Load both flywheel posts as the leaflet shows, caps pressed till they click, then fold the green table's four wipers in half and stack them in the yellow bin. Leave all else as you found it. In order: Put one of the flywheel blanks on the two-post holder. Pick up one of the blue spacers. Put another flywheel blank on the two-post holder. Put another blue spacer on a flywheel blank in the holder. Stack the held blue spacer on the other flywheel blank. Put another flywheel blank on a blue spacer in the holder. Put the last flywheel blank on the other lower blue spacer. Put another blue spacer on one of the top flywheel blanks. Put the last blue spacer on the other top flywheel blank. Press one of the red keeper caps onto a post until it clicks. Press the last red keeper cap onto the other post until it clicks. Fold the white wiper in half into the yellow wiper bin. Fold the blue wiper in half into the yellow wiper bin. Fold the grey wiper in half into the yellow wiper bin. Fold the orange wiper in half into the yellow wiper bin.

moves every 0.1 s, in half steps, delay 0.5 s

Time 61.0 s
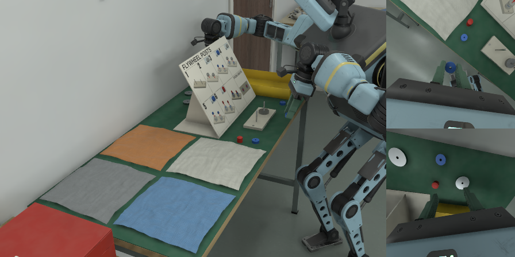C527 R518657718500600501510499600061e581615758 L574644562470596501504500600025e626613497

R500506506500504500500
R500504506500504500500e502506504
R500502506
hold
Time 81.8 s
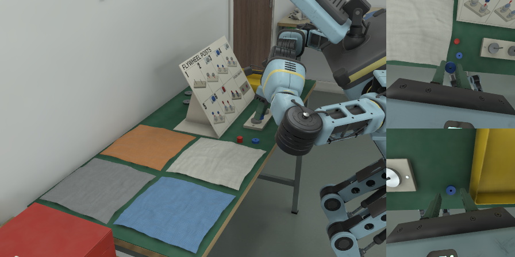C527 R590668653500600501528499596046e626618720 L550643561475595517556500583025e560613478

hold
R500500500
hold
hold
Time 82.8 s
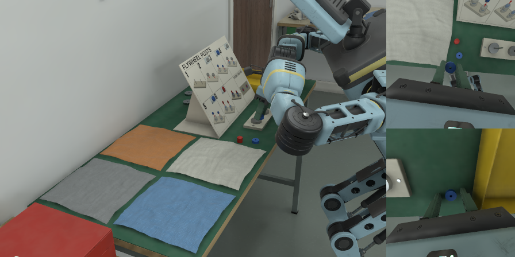C527 R590674653500600501528499596046e626621720 L550643561475595517556500583025e560613478

R500500500500500500495
hold
R500500500500500500495
hold
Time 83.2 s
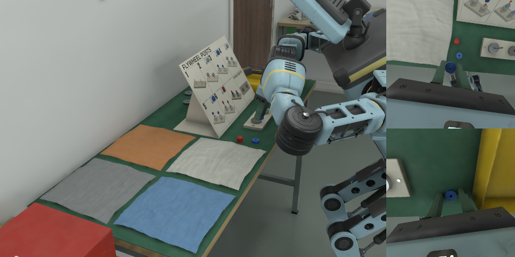C527 R590674653500600501528499596032e626621720 L550643561475595517556500583025e560613478

R500500500500500500495
hold
R500500500500500500495
hold
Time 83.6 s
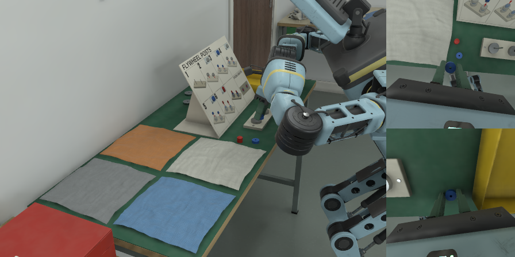C527 R590674653500600501528499596025e626621720 L550643561475595517556500583025e560613478

hold
R497488499
R495474498e492482497
R491460495
R488452493
R478450482
R467454467
R458458458
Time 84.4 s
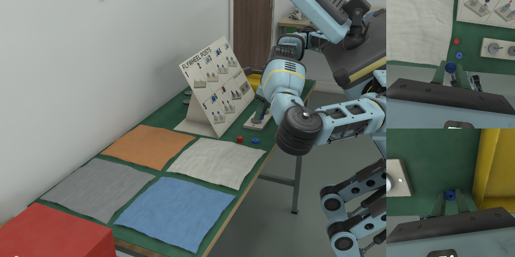C527 R589672653500600501528499596025e626621720 L550643561475595517556500583025e560613478

R456462454
R455468453
R454478451
R453488447e439488451
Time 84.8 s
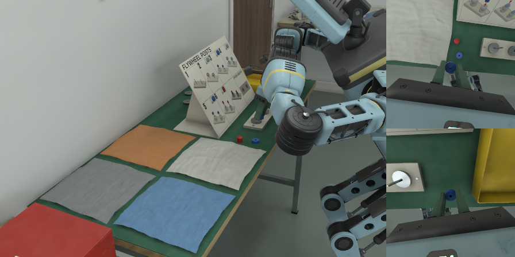C527 R585662650500600500528500596025e621616718 L550643561475595517556500583025e560613478

R454496445e444490452
R462500454e456494459
R474502468e470498470
R488500484e487498486
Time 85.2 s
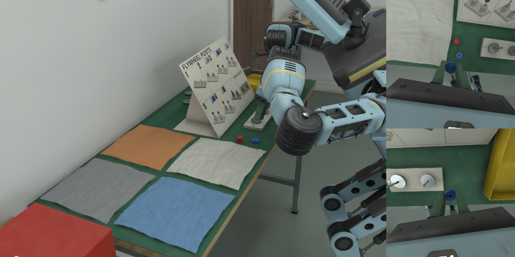C527 R575654640500600500528500596025e606612710 L550643561475595517556500583025e560613478

hold
hold
R500502500
hold
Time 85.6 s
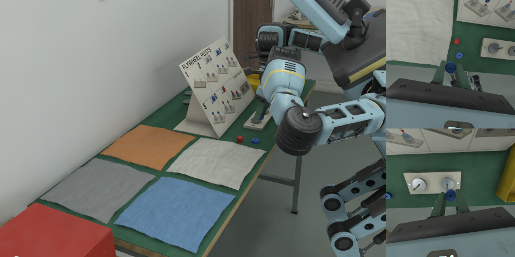C527 R566653629500600500528499596025e594610700 L550643561475595517556500583025e560613478

R500500500
hold
hold
R500508500
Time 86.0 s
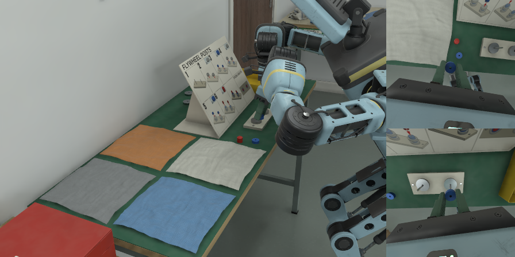C527 R565653628500600500528500596025e592610698 L550643561475595517556500583025e560613478

R498518501
R498522501
R500520500
R500512500
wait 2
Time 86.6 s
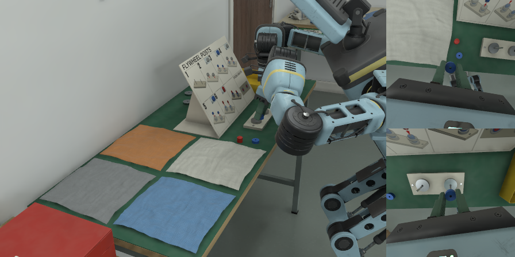C527 R565654628500600500528500596025e592611698 L550643561475595517556500583025e560613478

hold
hold
R500504500
R500508500
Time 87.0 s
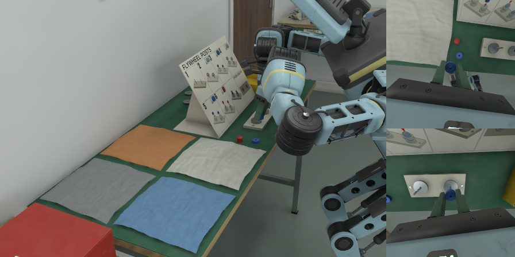C527 R565658628500600500528500596025e592613698 L550643561475595517556500583025e560613478

R500510500
R500512500
R500512500
R500512500
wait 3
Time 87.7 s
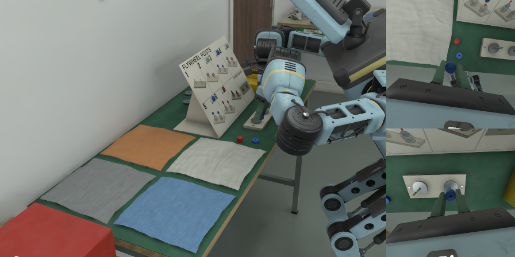C527 R565659628500600500528500596025e592614698 L550643561475595517556500583025e560613478

R498510501
R500520500
R500524500
R500524500500500500504
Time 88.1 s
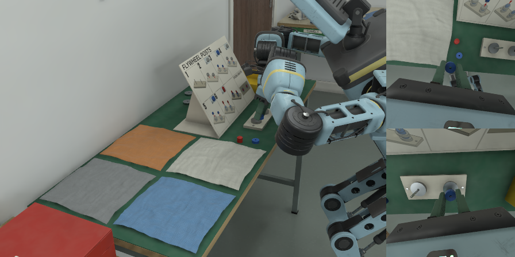C527 R565661628500600500528500596025e593615698 L550643561475595517556500583025e560613478

R500518500
R500514500
R498512501
R498510501
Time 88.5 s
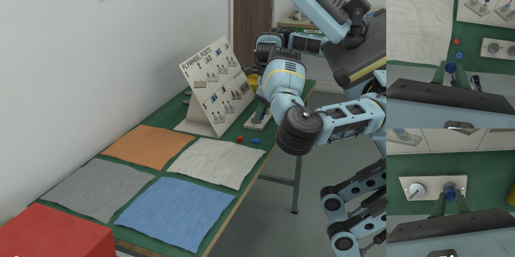C527 R565663628500600500528500596025e593616698 L550643561475595517556500583025e560613478

R500506500
hold
hold
R500502500500502500520
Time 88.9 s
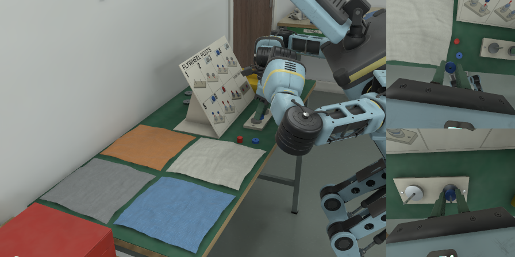C527 R565668628500600500528500596024e593618698 L550643561475595517556500583025e560613478

hold
hold
hold
hold
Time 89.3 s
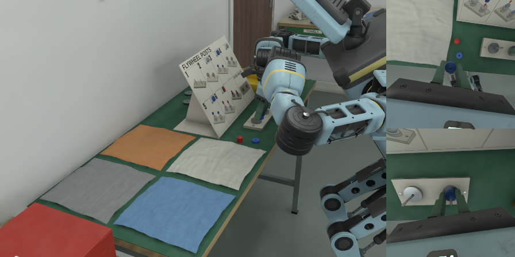C527 R565669628500600500528500596024e593619699 L550643561475595517556500583025e560613478

hold
R500486500
R500468500
R500450500
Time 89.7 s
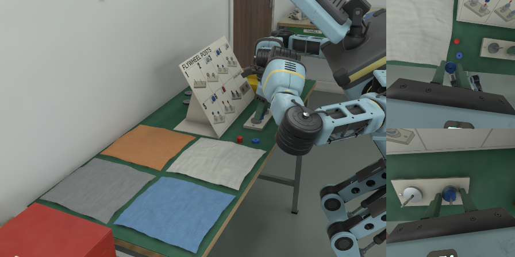C527 R565669628500600500529500596044e593619699 L550643561475595517556500583025e560613478

R502440504e499466498
R508444521e515462513
R514454542500500500505e532478529
R519464564e549490543
R525474576499500498508e564494551
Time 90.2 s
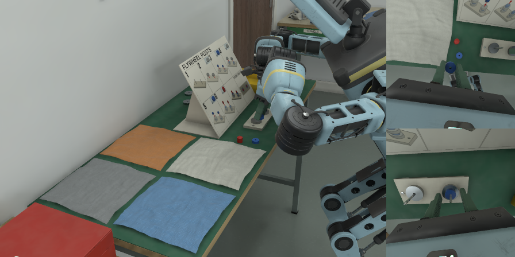C527 R565666628500600500529500596044e593617698 L550643561475595517556500583025e560613478

R528482582499504498500e574498553
R529494584502510499503e577504550
R528500586502514499500e581506545
R527500585500516500503e587508543 L499500503
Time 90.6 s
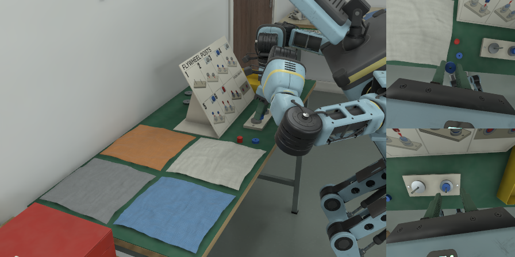C527 R566655631499600500529500596044e596611702 L550643561475595517556500583025e560613478

R529500584500516500500e584506533 L502504519
R530500586500516500500 L505508538
R528500586499516498500 L504512560500502500500
R529502584499514498500 L506514577
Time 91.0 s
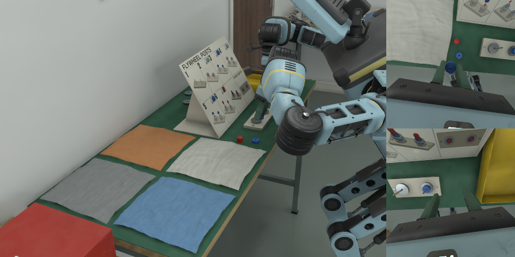C527 R572650648500600500531500595055e612611713 L550643561475595517556500583025e560613478

R529502584500514500500 L507516583500502500500
R532500585502516499500 L507516585500504500500
R532498585502516499500 L507516585
R531500583500516500500 L507516583
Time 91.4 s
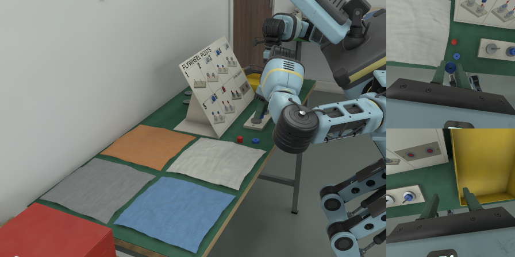C527 R579650669500600500544500590058e632612721 L551644565475595517556500583025e558613482

R531500583500516500500 L507516583501502502500
R531500583500514500500 L508516581501504502500
R530500581500514500500 L507514565
R529500579500514500500e540506496 L505510547
